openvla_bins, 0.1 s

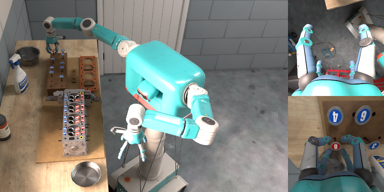R -636 -318 2232, -8 74 67, -60 50 -63, 38, tips 0 -25 123, 25 0 124, 0 26 123, -26 0 123. L -48 232 1412, -7 73 68, -66 -55 51, 126, tips 0 73 123, 73 0 123, 0 -73 123, -73 0 123. Base. Camera 1441, 8 -73 -68

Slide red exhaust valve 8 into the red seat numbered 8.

128 130 130 128 128 128 60 128 130 128 126 128 128 128 127 128 129 128 128 128 128 128 128 128 128 255 128 128 128 128 128 128 128 128 128 128 128 128 128 128 128
